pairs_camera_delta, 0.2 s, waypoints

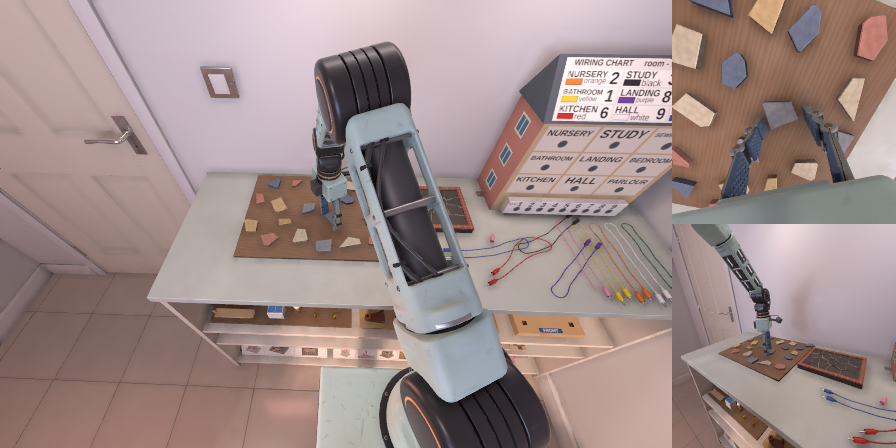R -17 -23 884, 1 62 78, 49 68 -54, 65. Base. Camera 707, 0 -62 -78

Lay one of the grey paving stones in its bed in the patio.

position x=-1 y=-2 z=-2 rotation rx=+0.0 ry=-0.1 rz=+0.7 | base forward=+0 left=+0 turn_left=+0.0
